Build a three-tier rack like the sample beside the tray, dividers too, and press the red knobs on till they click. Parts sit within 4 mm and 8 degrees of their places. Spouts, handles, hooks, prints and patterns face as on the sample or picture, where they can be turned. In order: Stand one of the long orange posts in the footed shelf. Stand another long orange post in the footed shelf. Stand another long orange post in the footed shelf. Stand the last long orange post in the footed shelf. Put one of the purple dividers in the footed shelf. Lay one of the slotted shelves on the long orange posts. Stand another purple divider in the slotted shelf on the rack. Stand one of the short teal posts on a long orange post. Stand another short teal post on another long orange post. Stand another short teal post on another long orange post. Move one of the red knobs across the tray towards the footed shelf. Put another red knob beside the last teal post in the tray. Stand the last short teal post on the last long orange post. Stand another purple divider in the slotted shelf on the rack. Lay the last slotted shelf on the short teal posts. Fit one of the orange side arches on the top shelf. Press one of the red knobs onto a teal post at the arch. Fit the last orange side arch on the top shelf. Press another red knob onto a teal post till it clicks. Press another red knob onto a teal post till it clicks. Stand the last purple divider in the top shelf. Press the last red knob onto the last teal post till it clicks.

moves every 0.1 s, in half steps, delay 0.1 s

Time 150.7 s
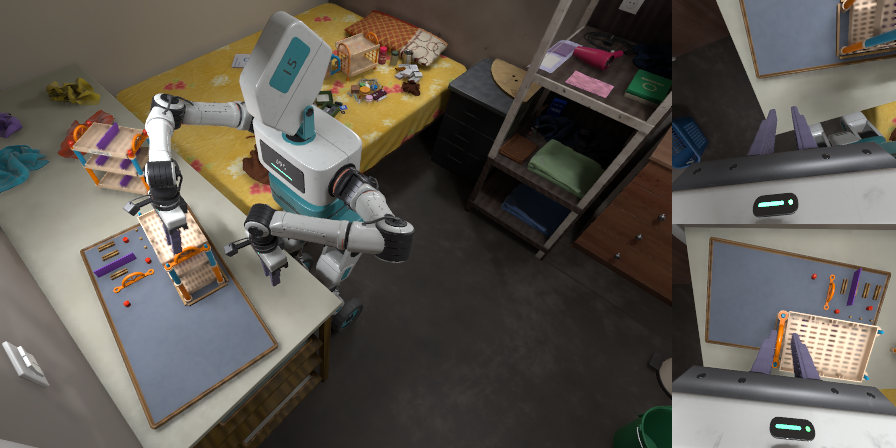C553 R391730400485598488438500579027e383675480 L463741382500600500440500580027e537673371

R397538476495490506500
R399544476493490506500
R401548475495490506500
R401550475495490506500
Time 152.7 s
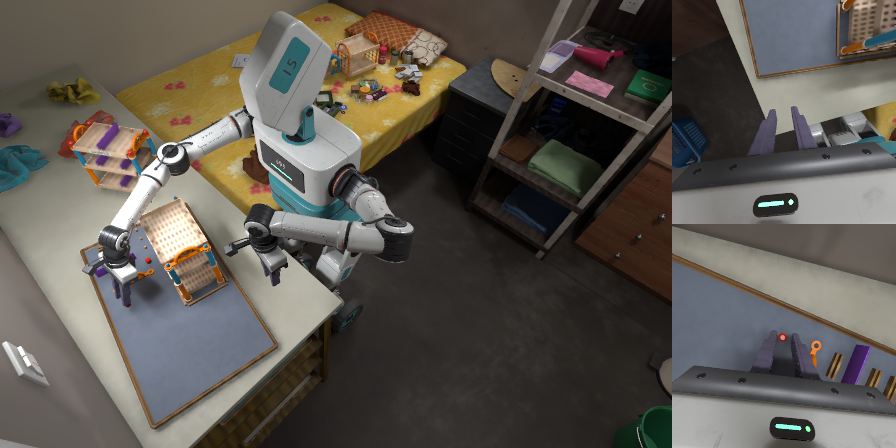C553 R336791387480595474422500563027e378715473 L463741382500600500440500580027e537673371

hold
R502512499
R502526499
R502528499
R500520500
R498510501
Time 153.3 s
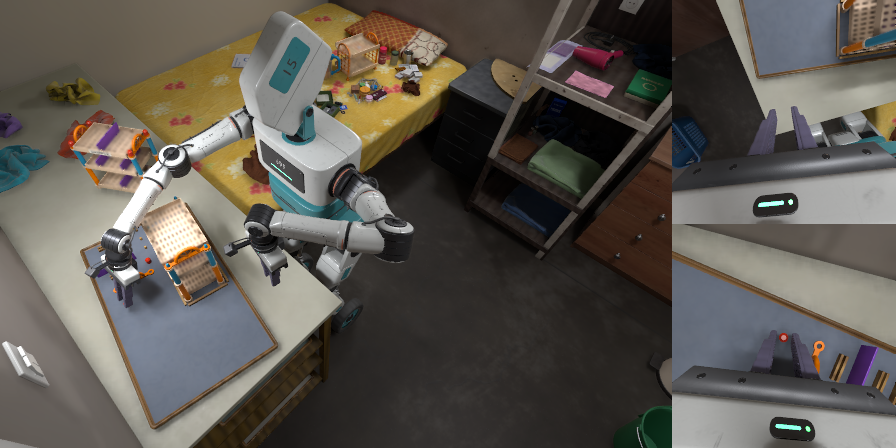C553 R337795387480595474422500563027e378717473 L463741382500600500440500580027e537673371

hold
hold
hold
R502500499500500500473
hold
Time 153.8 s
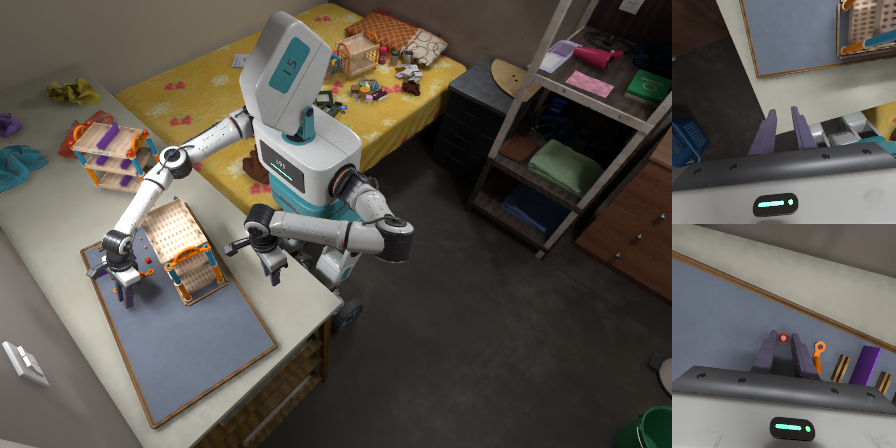C553 R336796387480595474422500563027e379718472 L463741382500600500440500580027e537673371

hold
hold
hold
hold
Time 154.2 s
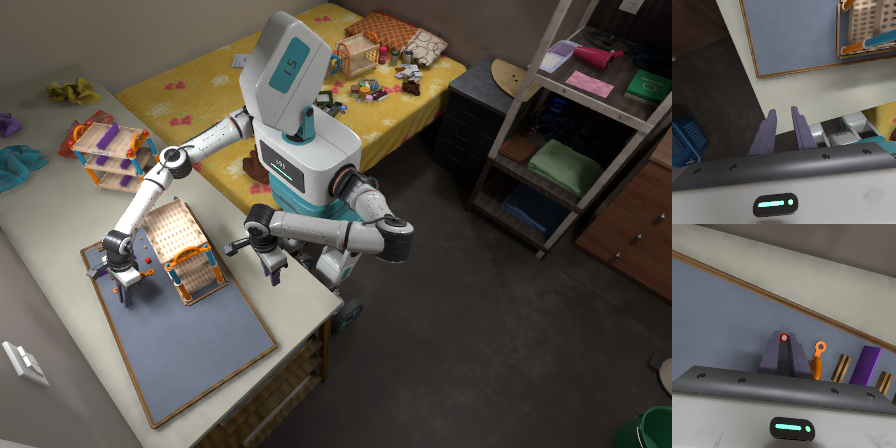C553 R337796387480595474422500563016e379718472 L463741383500600500440500580027e537673371

R500488500
R500470500
R506448498500502500500
R519430492500504500500
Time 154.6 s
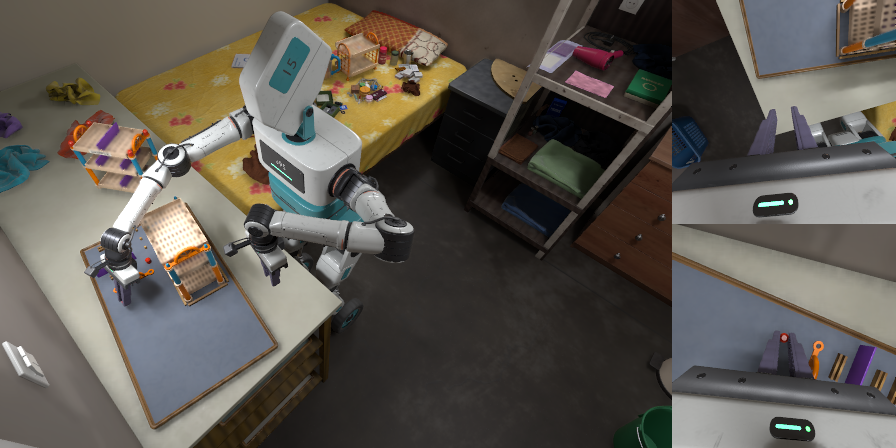C553 R337792387480595474422500563016e378716473 L463741382500600500440500580027e537673371

R535420485502506499500
R550418479502508499500e512446490
R560420476500508500500e514444490
R564424477500508500500
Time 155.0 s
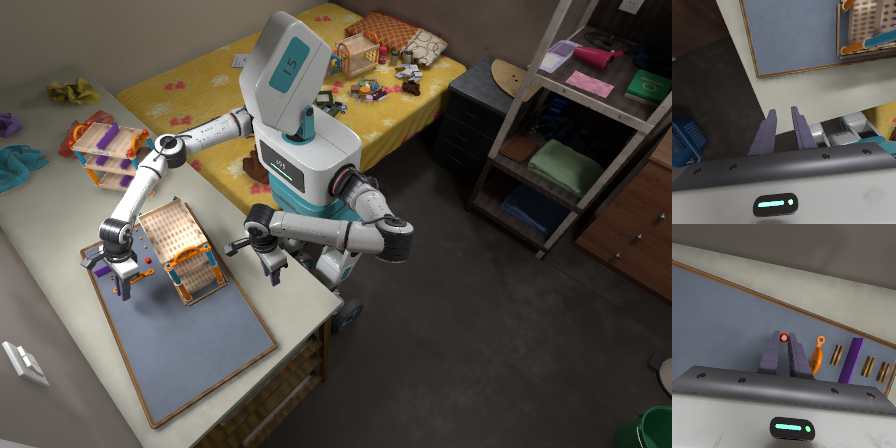C553 R345775383478594476425500567016e378706473 L463741382500600500440500580027e537673371

R567426480500508500500
R569424486502510499500
R567422495502510499500
R568422505499508498500
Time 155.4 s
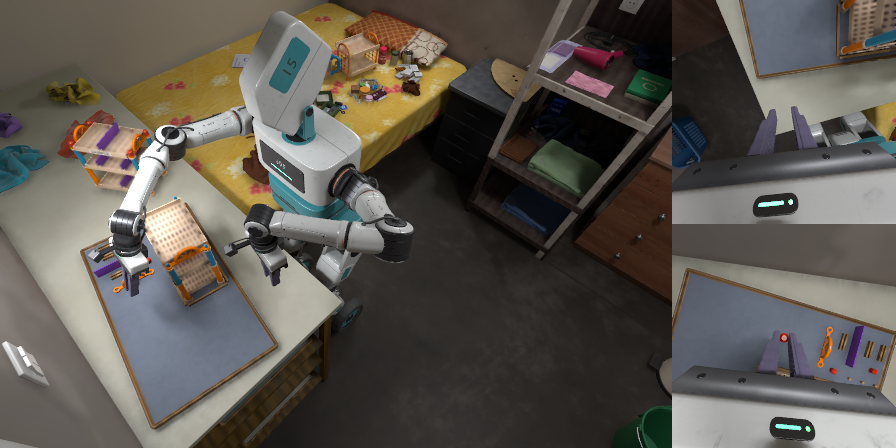C553 R360758380476594478430499572016e382696470 L463741382500600500440500580027e537673371

R566424518499508498500
R562426528500508500500
R563426536502508499500
R563430544501508498500
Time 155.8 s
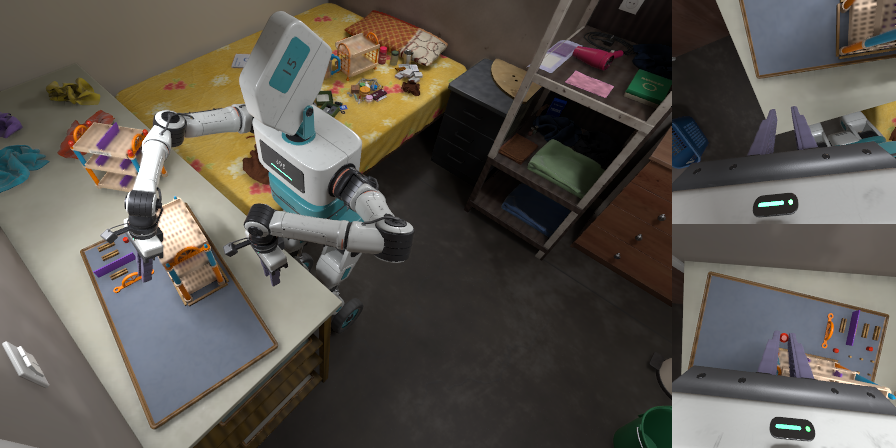C553 R374741384475594478435500576016e384685473 L463741383500600500440500580027e537673371

R557448546501508498500
R552474543502506499500
R538500530502506499500
R519520515
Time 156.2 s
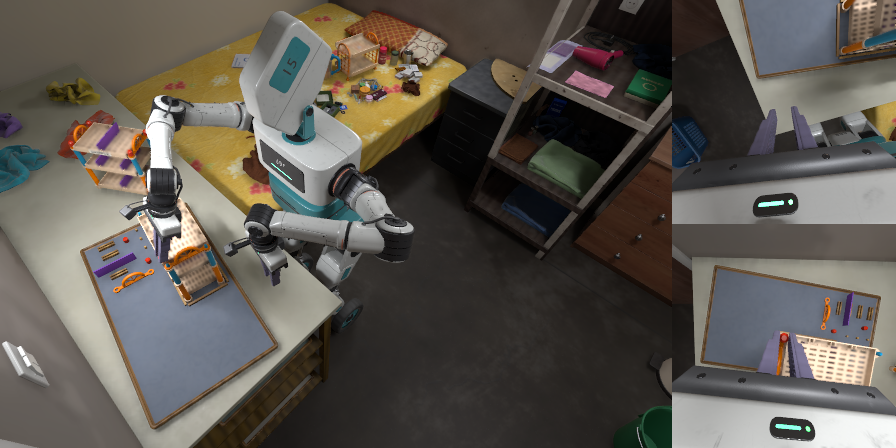C553 R386732393474594480439500579016e384676478 L463741383500600500440500580027e537673371

R506524505
hold
R500502500
hold
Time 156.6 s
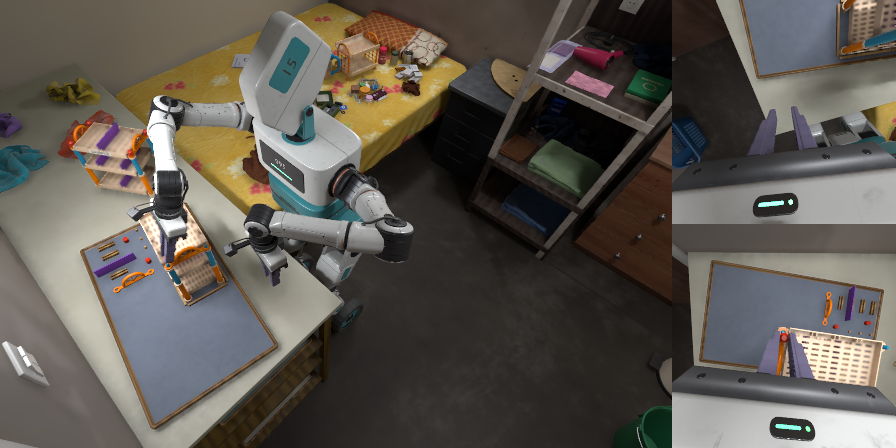C553 R388735395474595481440500580016e383676479 L463741382500600500440500580027e537673371

hold
hold
R492506494
R486514489
R489518491500502500500
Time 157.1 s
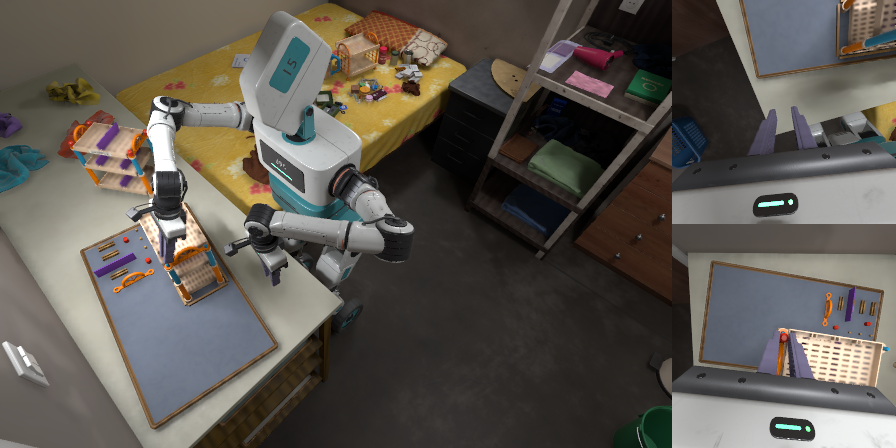C553 R387736394474595481440500580016e383677479 L463741383500600500440500580027e537673371

R495516497
R500518500
R500522500
R499522498
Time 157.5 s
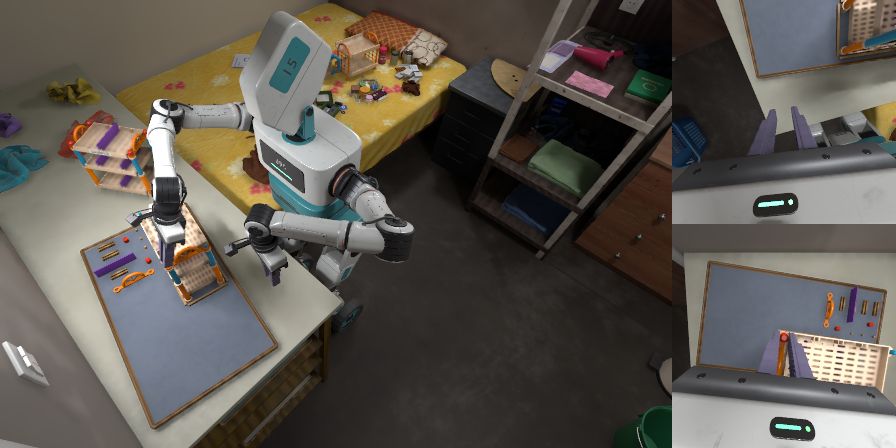C553 R386740393474595481440500580016e382679478 L463741383500600500440500580027e537673371

R500526500
R500536500
R499542502
R499544502
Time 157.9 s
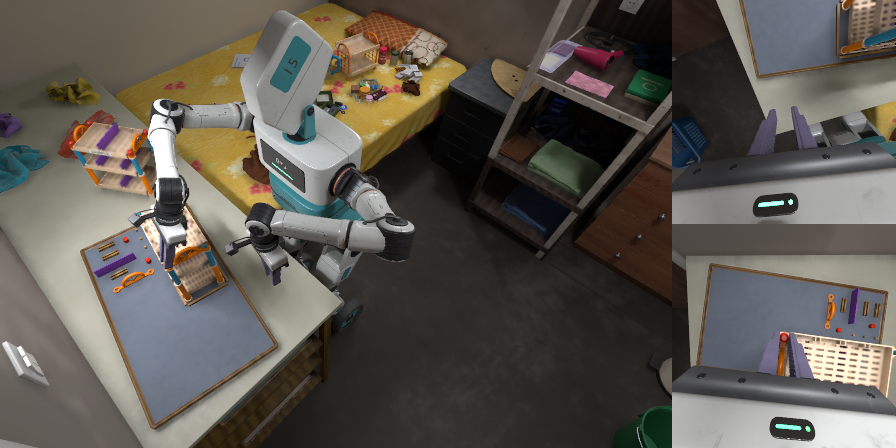C553 R386741393472594479441501580016e382679478 L463740383500600499440500580027e537673371

R499540502
R499522502
R499506502
R498502501
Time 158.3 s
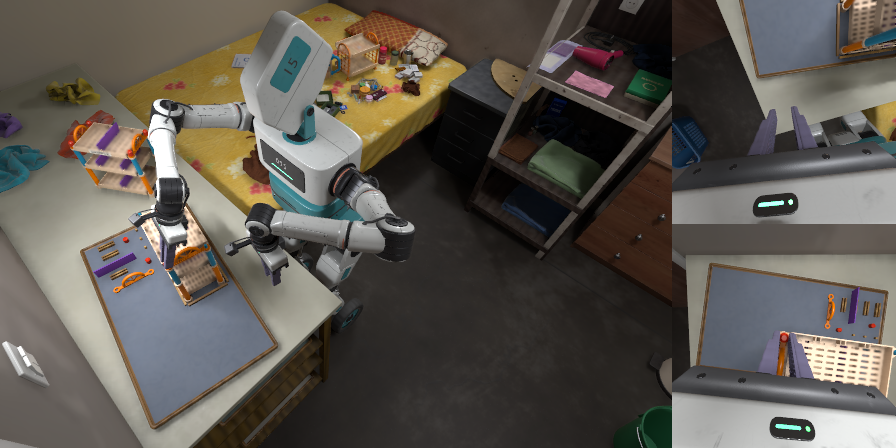C553 R386741393473594479440500580016e382679478 L463741383500600500440500580027e537673371

R498502501
hold
hold
R498502501500500500511
hold
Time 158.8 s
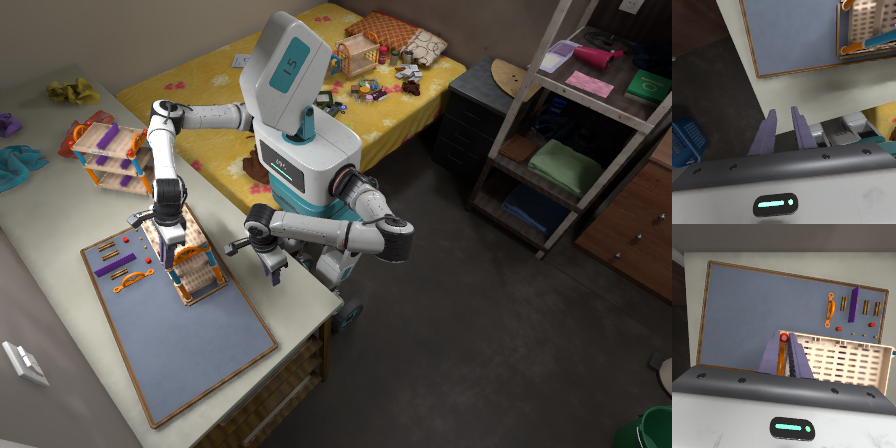C553 R386741393474595481440500580016e382679478 L463741383500600500440500580027e537673371

hold
hold
R500496500
R500480500
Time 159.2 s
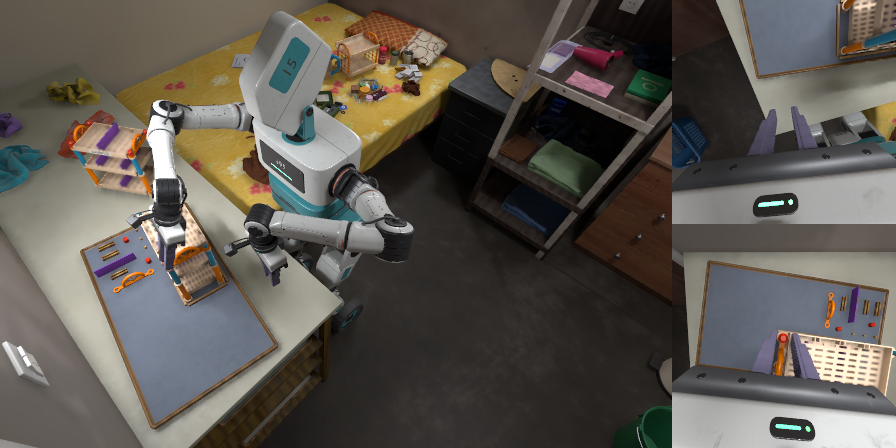C553 R385741393474595480440500580027e382679478 L463741382500600500440500580027e537673371

R493466498
R469470493502500499500
R442486488503498497500
R423516485
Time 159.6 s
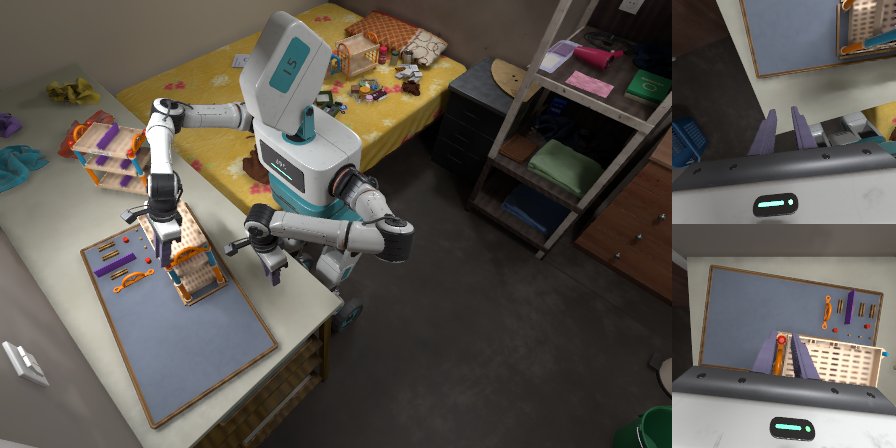C553 R383735392474595481440500580027e383678478 L463741383500600500440500580027e537673371

R414538486501500498500
R416550491503500497500
R418552499503500497500
R420554513501500498500
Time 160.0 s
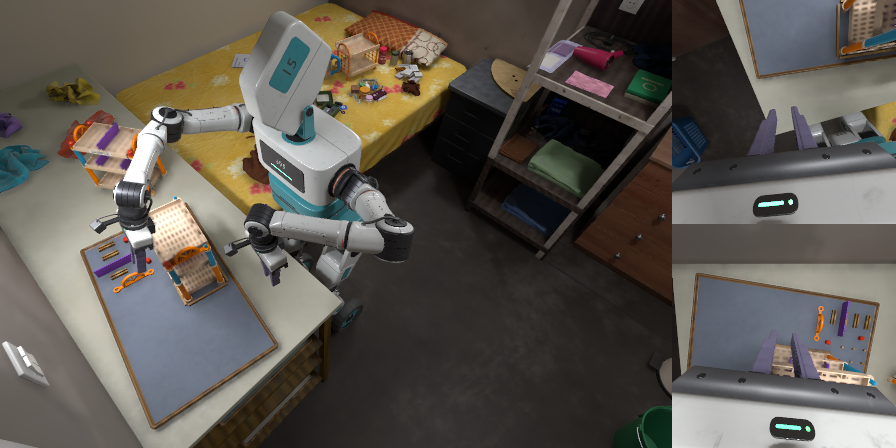C553 R365742390477596483440500580027e381685476 L463741383500600500440500580027e537673371

R422556527501500498500
R426556540
R433554549501498498500
R441556553501498498500
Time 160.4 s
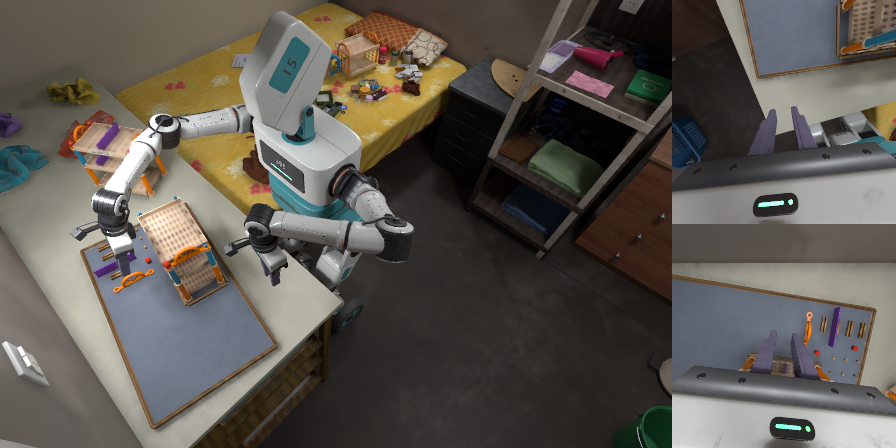C553 R348754395479597485440500580027e376692479 L463741382500600500440500580027e537673371

R447562555503500497500e471524544
R458574548503500497500e477526530
R467580537503500497500
R481580522
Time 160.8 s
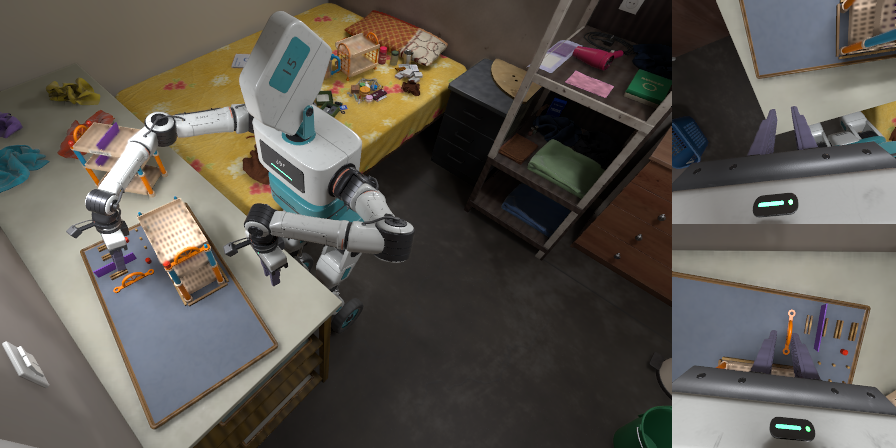C553 R337768406482597486439500579027e369698488 L463741383500600500440500580027e537673371

R493568510501500498500
R501550502
R500534500
R500518500
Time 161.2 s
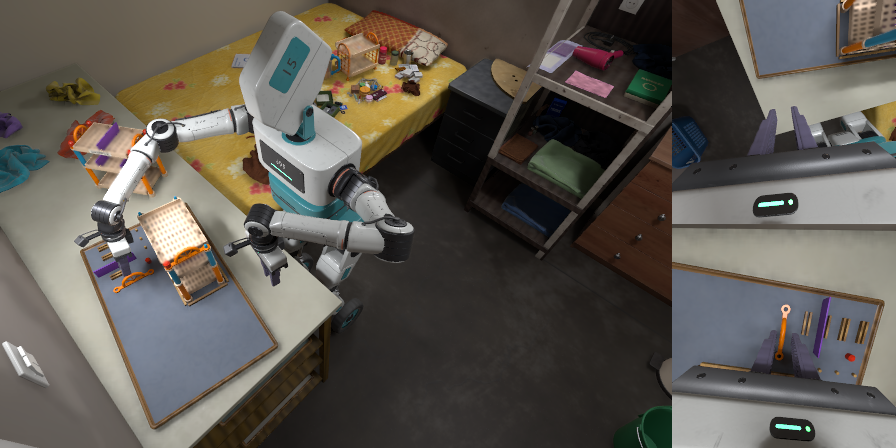C553 R334783409484598488439500579027e368705489 L463741382500600500440500580027e537673371

hold
hold
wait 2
R500524500
R499544498
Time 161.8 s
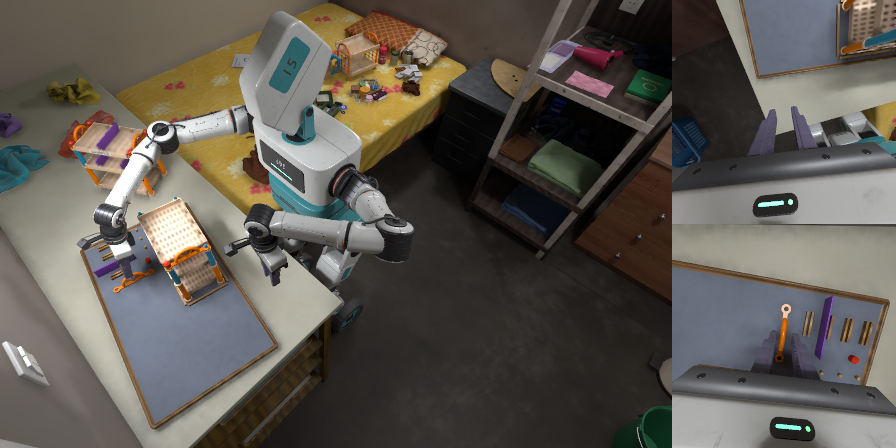C553 R334785409484598488439500579027e368707488 L463741382500600500440500580027e537673371

R500546500
R499532498
R500518500
hold
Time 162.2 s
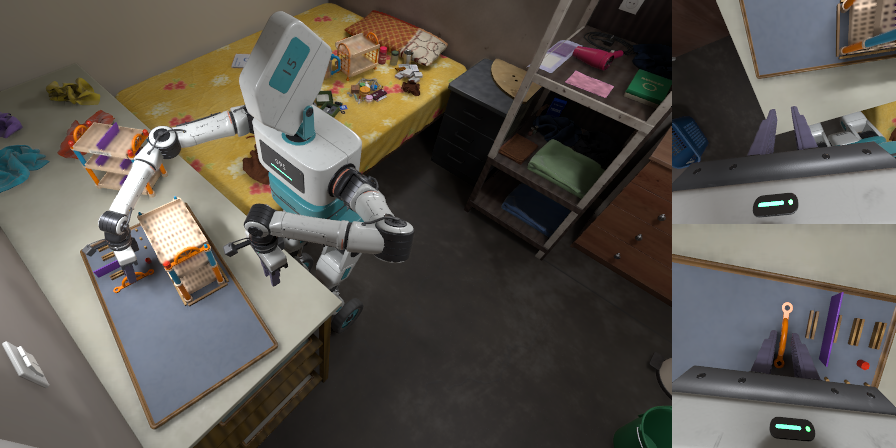C553 R334794409484598488439500579027e369711487 L463741382500600500440500580027e537673371

hold
hold
R500500500498500501473
hold
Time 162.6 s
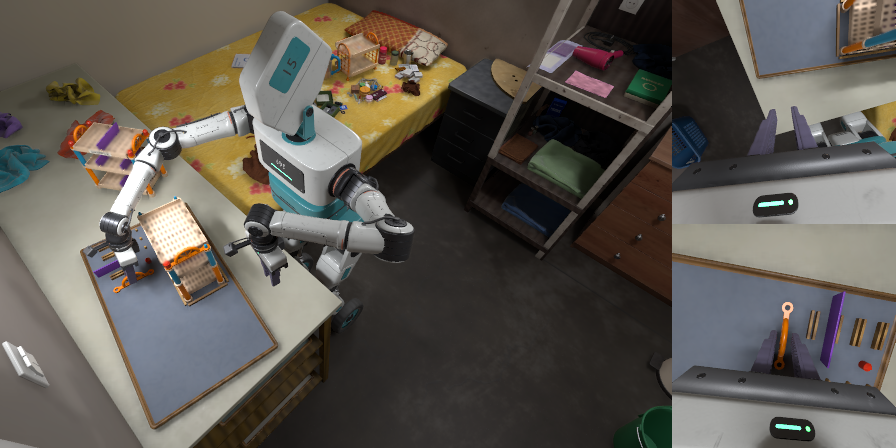C553 R334794409484598487439500579027e369711487 L463741382500600500440500580027e537673371

hold
hold
hold
hold
R500488500
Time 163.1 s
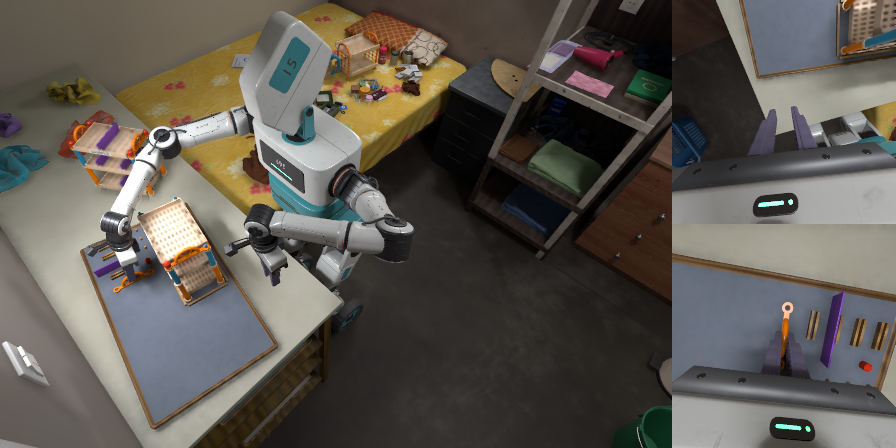C553 R334794409483598487439500579010e368711488 L463741382500600500440500580027e537673371

R500470500
R500446500
R499426498
R497410497502500499500
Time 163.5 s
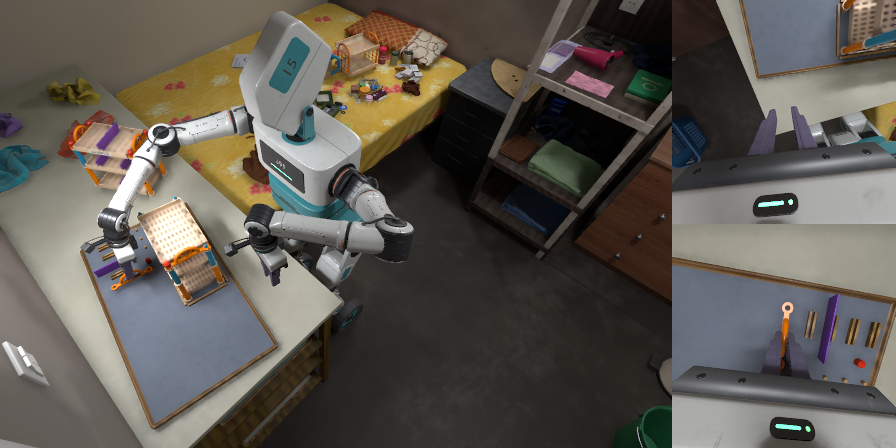C553 R334788409483598487439500579009e368708489 L463741382500600500440500580027e537673371

R493402496
R491398492
R491398492
R490396493
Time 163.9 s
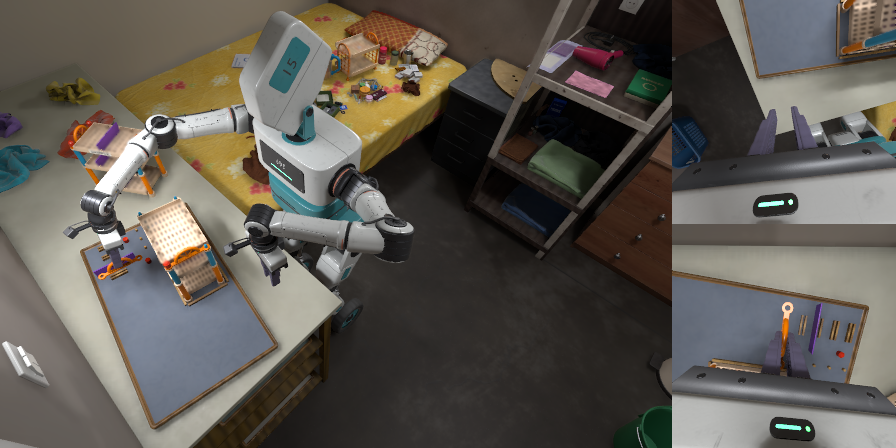C553 R333767408484598487439500579009e369699488 L463741382500600500440500580027e537673371

R490396493
R492396494
R493398496
R505410511
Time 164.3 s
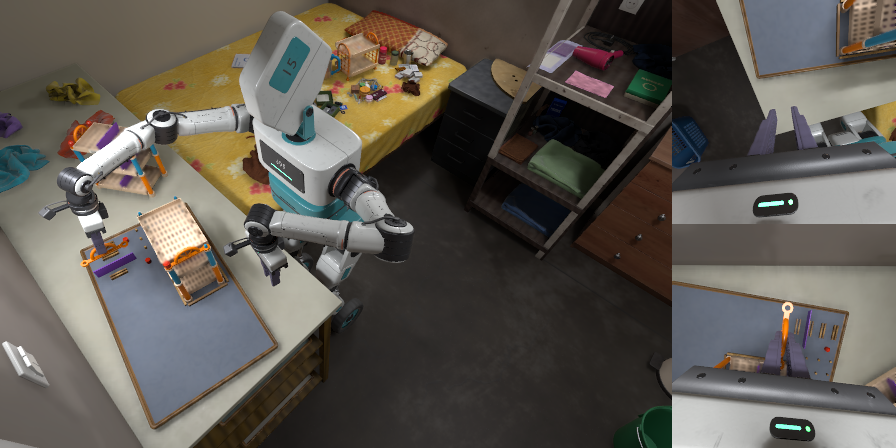C553 R331744407484598487439500579009e375690482 L463741383500600500440500580027e537673371

R527430536
R542450558
R555470573e463468607
R564488581499502498500
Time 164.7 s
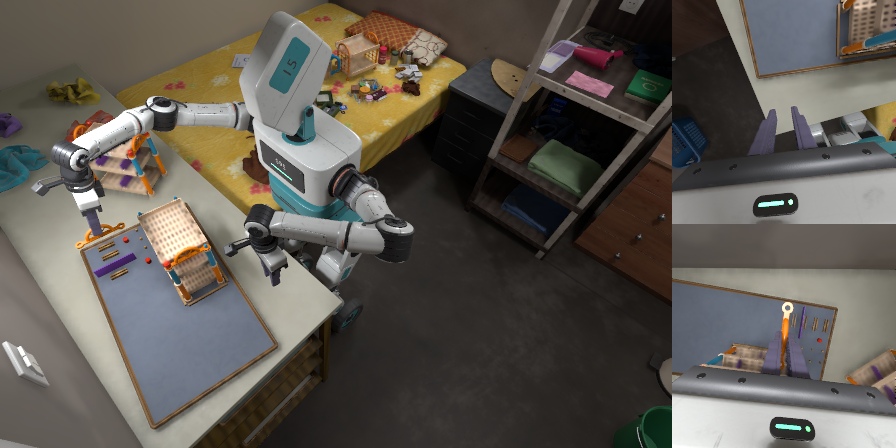C553 R336728413483598487439500579009e373682490 L463741382500600500440500580027e537673371

R567502585
R567508585
R566512583
R562516578
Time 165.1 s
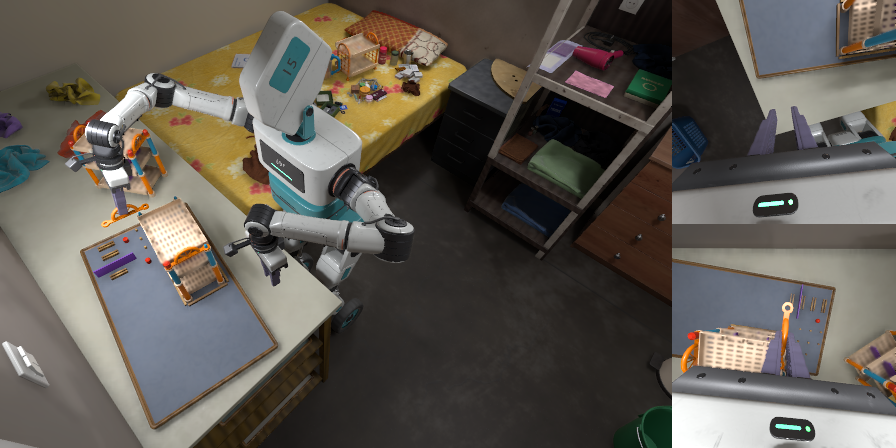C553 R350727431482597486439500580009e368679513 L463741383500600500440500580027e537673371

R553520566
R542522550
R529524533501502498500
R516522518
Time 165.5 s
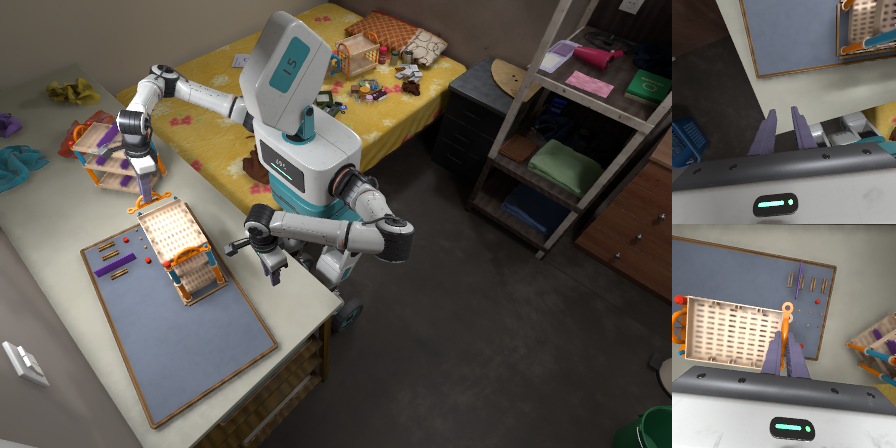C553 R361730445483598486439500580009e366681527 L463741383500600500440500580027e537673371

hold
R501504502
hold
hold
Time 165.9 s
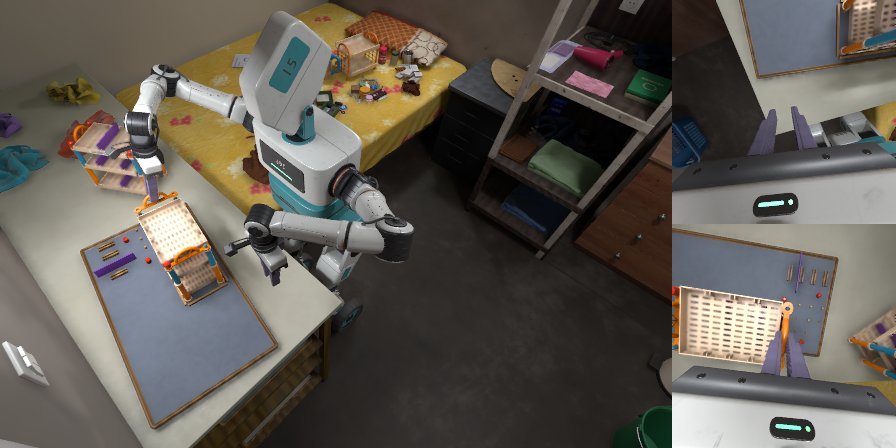C553 R363733448483598487440500580009e366683529 L463741382500600500440500580027e537673371

hold
R500502500
R498506501e502494501
R499508502
R499508502
R498510501
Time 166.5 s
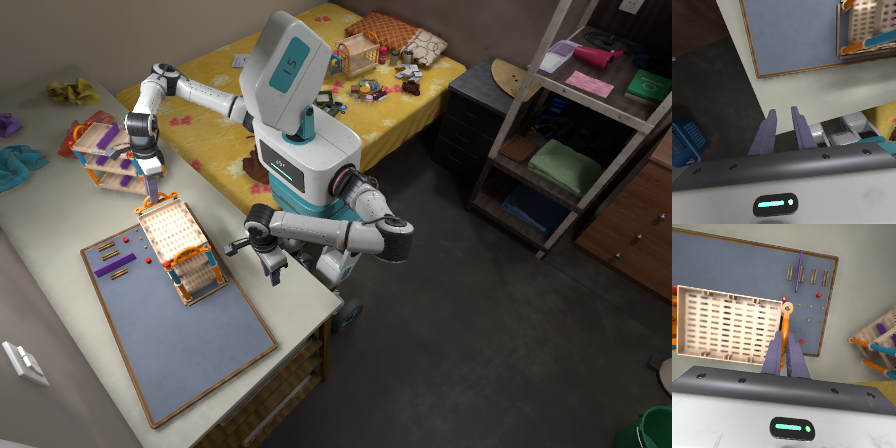C553 R363734448483598487440500580009e366682530 L463741382500600500440500580027e537673371

R498510501
R498508501
R499508502
R499508502
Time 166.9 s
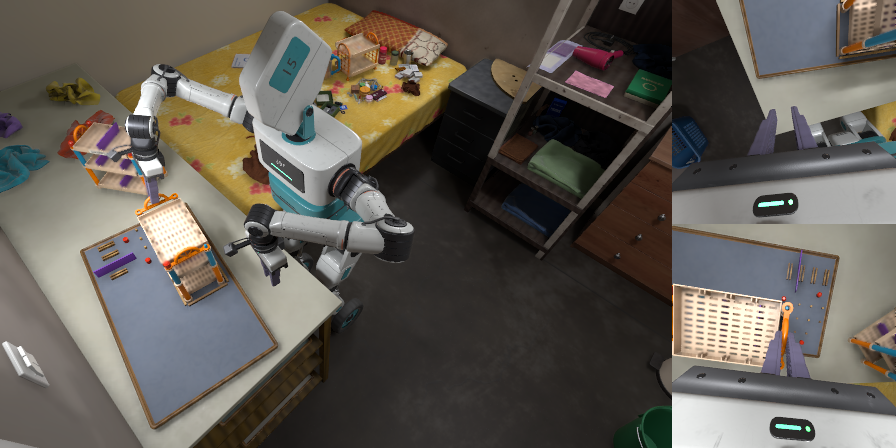C553 R362736448483598487440500580009e366683530 L463741382500600500440500580027e537673371

R500510500
R502512499
R501512498
R501510498
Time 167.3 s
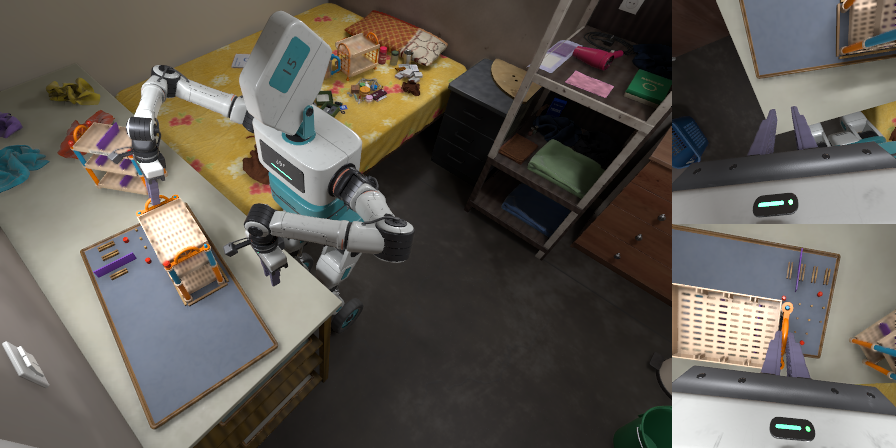C553 R363738448483598487440500580009e365684531 L463741383500600500440500580027e537673371

R502508499
R502506499
hold
hold
R500500500
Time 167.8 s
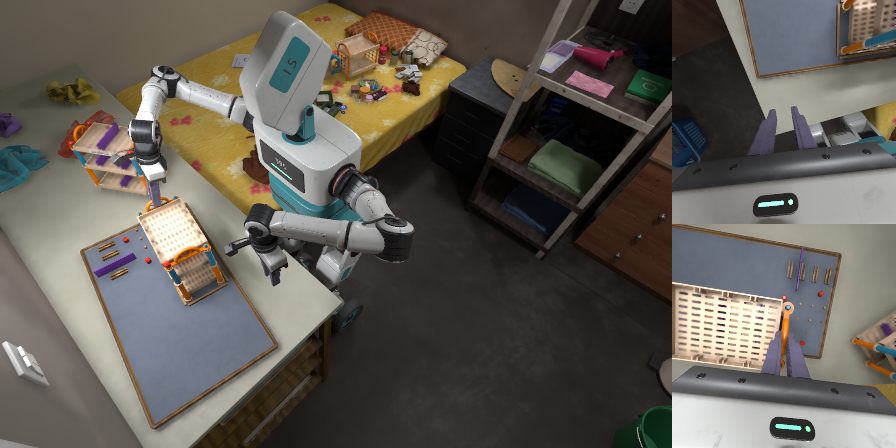C553 R363740448483598487440500580009e365684530 L463741382500600500440500580027e537673371

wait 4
R500500500500500500518
hold
hold
hold
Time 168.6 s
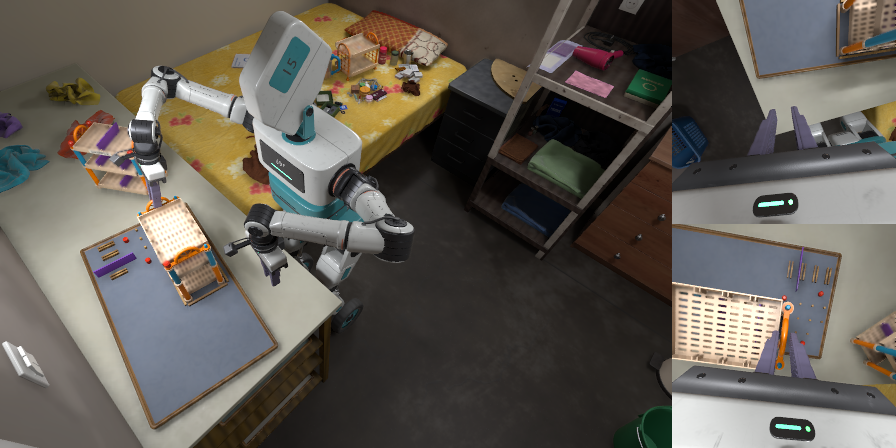C553 R363740448483598487440500580028e365685530 L463741382500600500440500580027e537673371

hold
hold
R500490500
R500472500
R501460502502508499500
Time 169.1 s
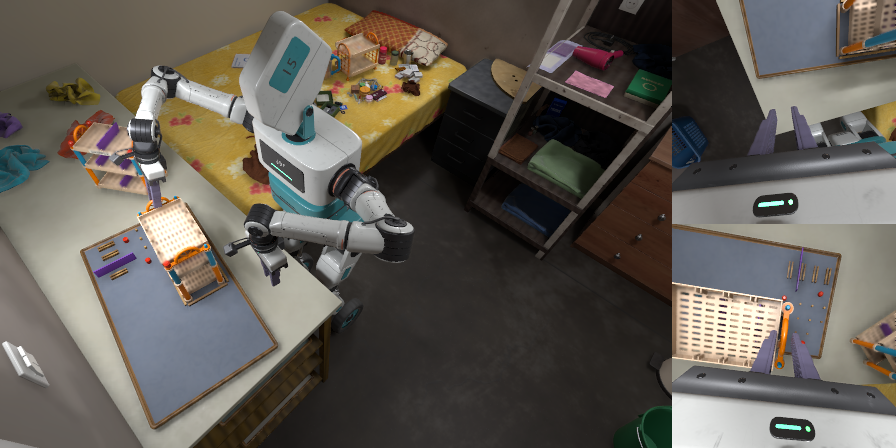C553 R363738448483598487440500580027e365684530 L463741382500600500440500580027e537673371

R499458504503520497500
R497462511503528495500
R494468523503534495500
R491480534503536495500
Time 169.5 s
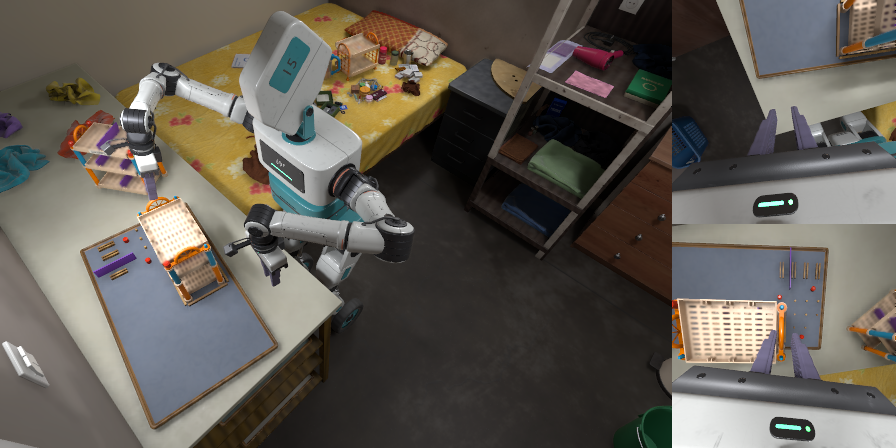C553 R362730450484598491454500589027e366681528 L463741382500600500440500580027e537673371

R489498541503536495500
R490510543503536495500
R489518541503536495500
R490522538501536496500
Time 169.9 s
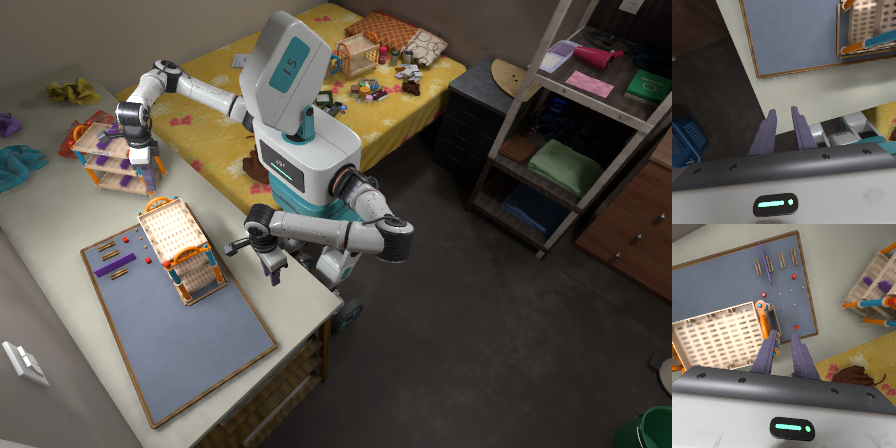C553 R360729458486599497480500598027e367681532 L463741383500600500440500580027e537673371

R490526538500536494500
R492526538500536494500e502510529
R491528534500536494500
R493530531500534494500
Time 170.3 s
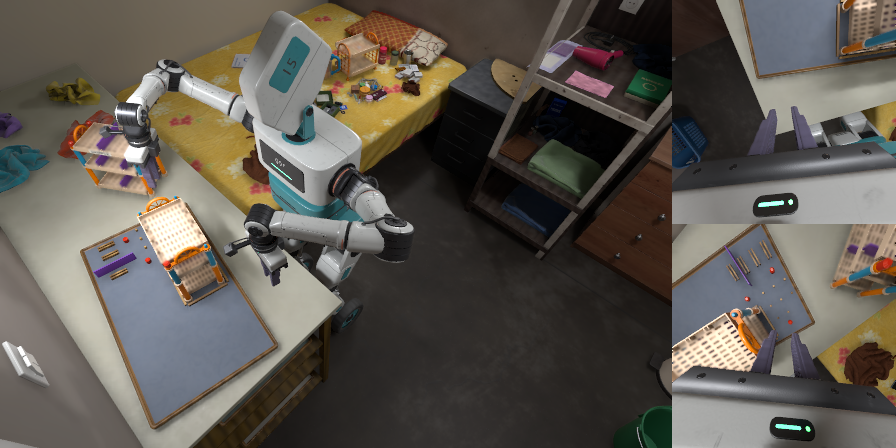C553 R358735467490600500507500600027e367684539 L463741383500600500440500580027e537673371

R494534529500534494500
R495536526499536496500
R497538524499536496500
R497540520498536494500
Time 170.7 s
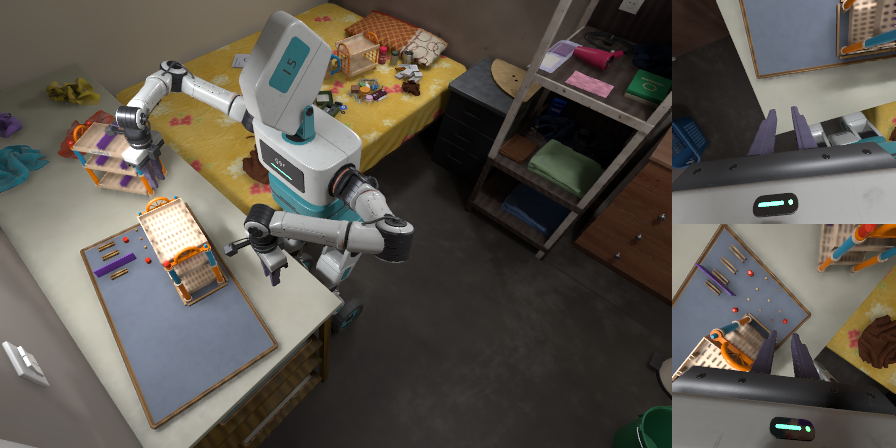C553 R357743473494600502534500594027e367688545 L463741382500600500440500580027e537673371

R498542513498536494500
R500546506498534494500
R502554501497530497500
R504570499497520497500
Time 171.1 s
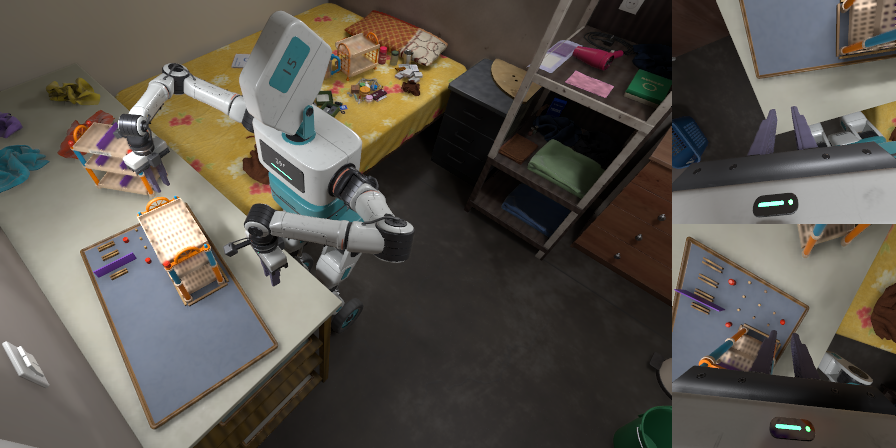C553 R357752475499600501557500582027e367693548 L463741382500600500440500580027e537673371

R503588495e497520503
R504602493500502500500e494518493
R506604492
R507598494
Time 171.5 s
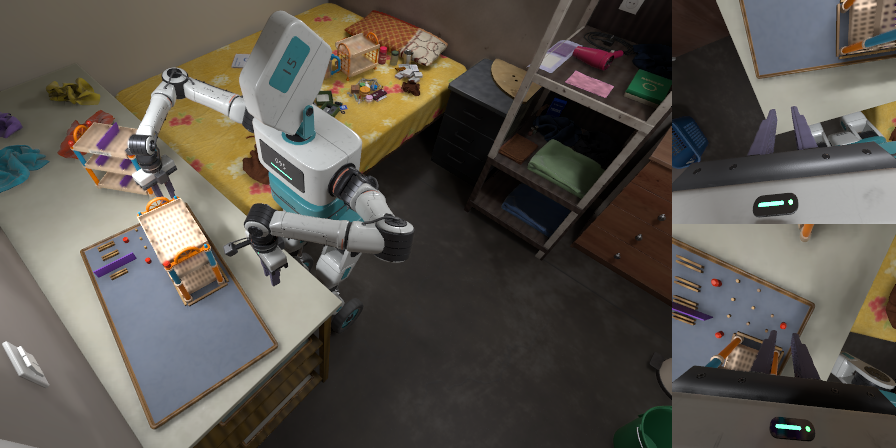C553 R358772474500600501563499578027e366697548 L463741382500600500440500580027e537672371

R505584494
R503564495
R503544497
R501526498
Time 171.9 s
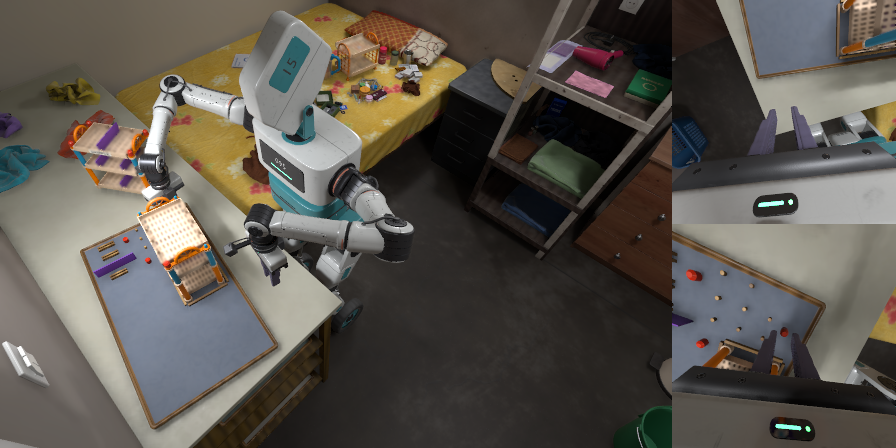C553 R359789473500600501562500578027e364702545 L463741382500600500440500580027e537672371

R499510498
R500502500
hold
hold
hold
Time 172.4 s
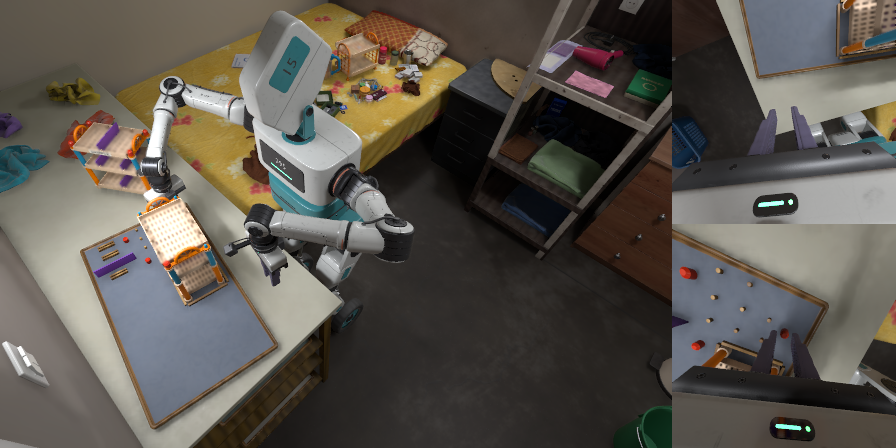C553 R359791473500600500562500578027e364703545 L463741383500600500440500580027e537672371

R501508502
R503516503
R503520503
R500518500
R499516498
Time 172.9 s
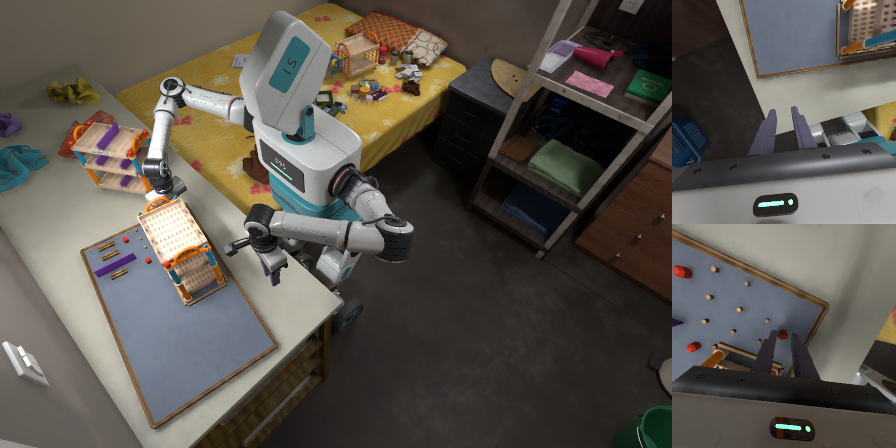C553 R359794473500600500562500578027e364704545 L463741383500600500440500580027e537672371

R500512500
hold
R500502500
hold
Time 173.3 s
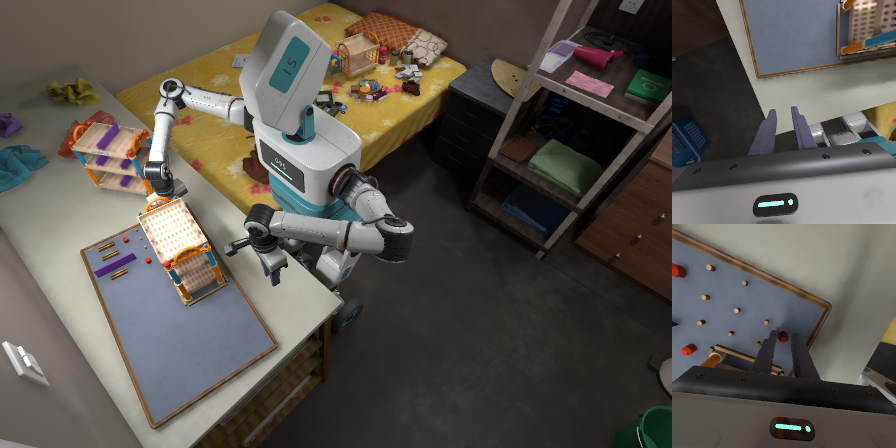C553 R359797473500600500562500578027e364705544 L463741383500600500440500580027e537672371

R500500500
R500500500500500500473
hold
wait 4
R500496500
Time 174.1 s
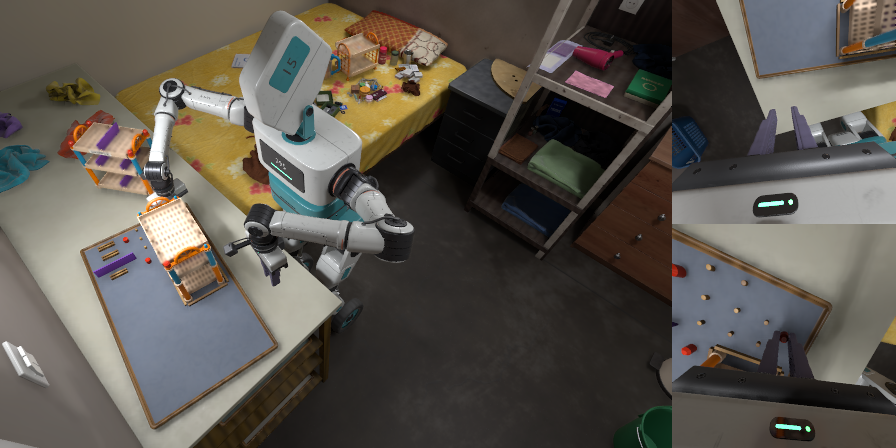C553 R359797473500600500562500578016e364705544 L463741382500600500440500580027e537672371

R500480500e502488506
R500458500e504482505
R501434502e506482515
R499416502e508478514
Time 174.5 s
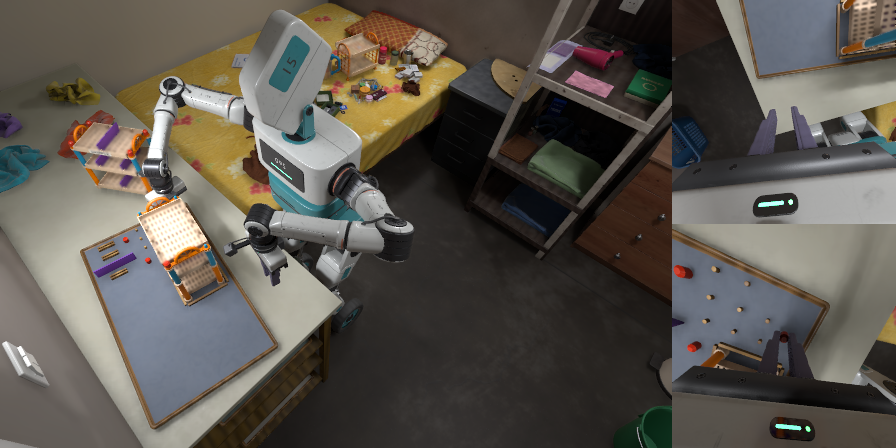C553 R359792473500600500562500578016e364703545 L463741383500600500440500580027e537672371

R495404506
R492398509
R493394510
R493398510
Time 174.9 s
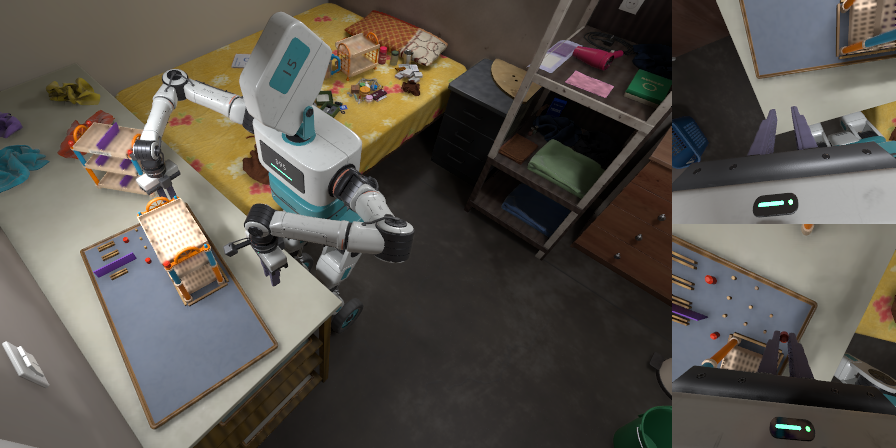C553 R358772474499600500562501578016e366698549 L463741382500600500440500580027e537673371

R494410508502492499500
R495426506502484499500
R501444502500474500500
R503458497500466500500e502478493
